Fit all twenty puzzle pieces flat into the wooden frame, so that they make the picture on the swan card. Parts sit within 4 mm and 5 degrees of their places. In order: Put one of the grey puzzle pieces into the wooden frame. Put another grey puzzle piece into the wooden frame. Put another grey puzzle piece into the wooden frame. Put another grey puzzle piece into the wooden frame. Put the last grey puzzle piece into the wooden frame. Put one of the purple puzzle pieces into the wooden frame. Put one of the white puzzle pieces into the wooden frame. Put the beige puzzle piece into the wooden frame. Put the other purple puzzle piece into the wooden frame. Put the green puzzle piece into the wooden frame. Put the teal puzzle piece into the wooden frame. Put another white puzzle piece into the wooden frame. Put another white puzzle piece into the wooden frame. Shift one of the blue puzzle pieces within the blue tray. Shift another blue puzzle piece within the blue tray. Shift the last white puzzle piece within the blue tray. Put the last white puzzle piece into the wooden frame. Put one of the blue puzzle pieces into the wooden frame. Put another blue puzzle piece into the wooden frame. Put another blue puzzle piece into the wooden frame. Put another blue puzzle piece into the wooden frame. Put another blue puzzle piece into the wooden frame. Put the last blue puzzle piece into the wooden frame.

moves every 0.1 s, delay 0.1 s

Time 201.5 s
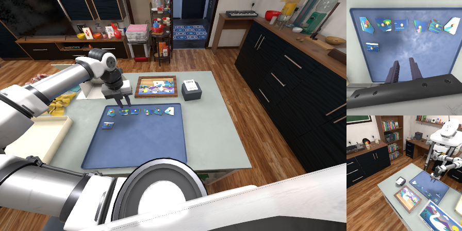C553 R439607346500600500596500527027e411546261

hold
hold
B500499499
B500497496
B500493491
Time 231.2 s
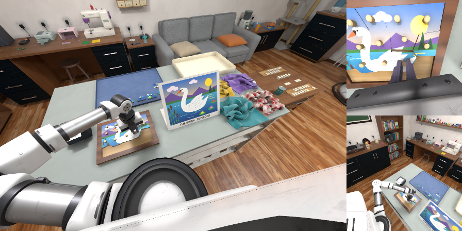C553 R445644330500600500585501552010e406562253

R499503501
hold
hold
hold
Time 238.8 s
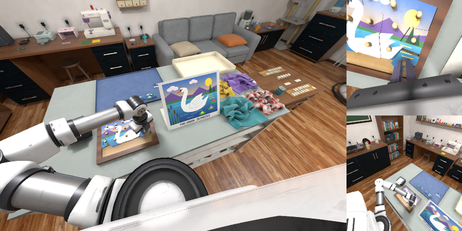C553 R458643330493600506564500577010e407559260

R500503500
R500503500
R500503501
R499503503
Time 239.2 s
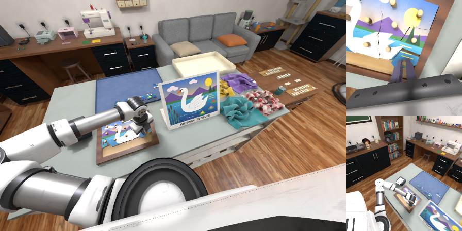C553 R458644330493600506564500577010e407560260

R499503504
R499503503
R499503501
hold
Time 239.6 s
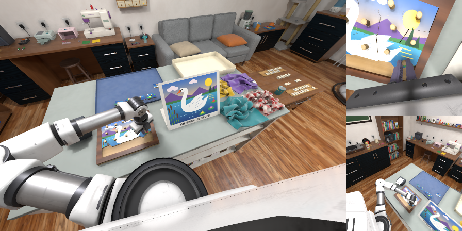C553 R458645331493600506564500577010e407561261

hold
R500500500500500500514
R500500500500500500509
hold
hold
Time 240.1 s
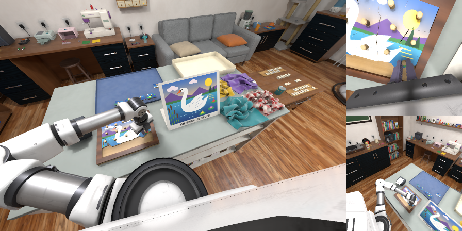C553 R458646331493600506564500577024e407561261

hold
hold
hold
R500494501
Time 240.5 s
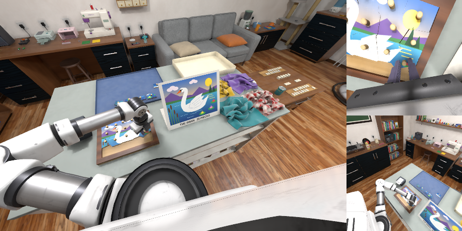C553 R458646331493600506564500577019e407561261

R498485502
R488481512500504500500
R476481525499511500504
R466487537498519499500
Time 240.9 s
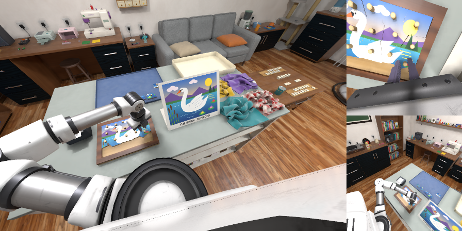C553 R454639335493600507567500574019e408558261

R459494543498527498503
R456499546498531499500
R456500546498532499504
R457500547498533499500
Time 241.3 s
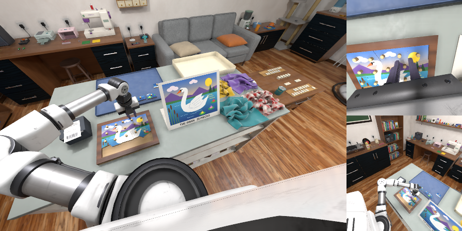C553 R434637356498600504593500536022e409561269

R457500547498533500500
R456501546498532501500
R456501546498532501500
R460502543499527501500
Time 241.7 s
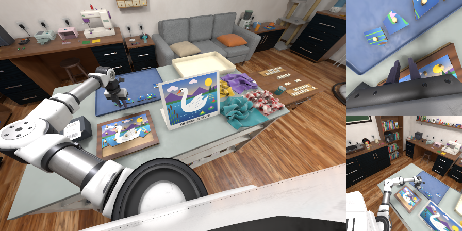C553 R414636376501600501599500488023e414567286

R466503537499520501500
R475505527499512501500
R484507518
R491506509501501501505
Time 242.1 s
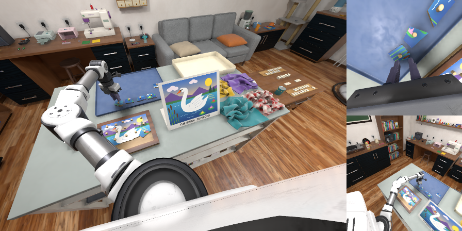C553 R403638388501600499595499469023e421571299

R496502503501500501500
hold
hold
R500500501500500500497
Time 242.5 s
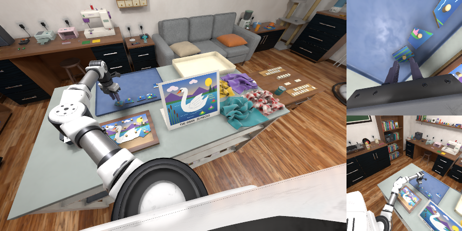C553 R402639389500600500595500469028e423572302

hold
hold
hold
R501506500
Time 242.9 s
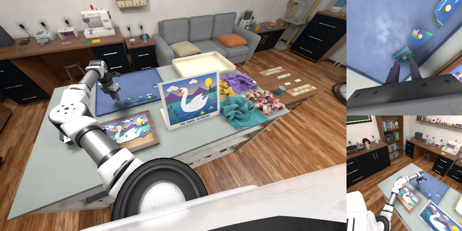C553 R402639389500600500595500468025e423572302

R501512500
R501516500
R500517500
R500514500
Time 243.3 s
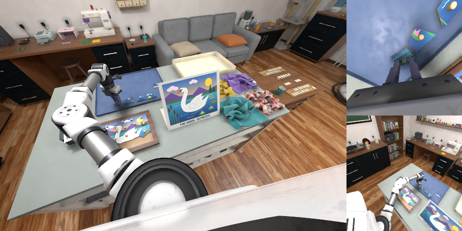C553 R402645389500600500595500468025e423575302

R500509501500500500475
R500505501
R500502500
hold
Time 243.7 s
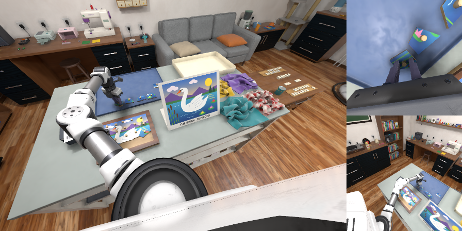C553 R402648389500600500595500468015e423577303

hold
hold
R500498500
R500491500
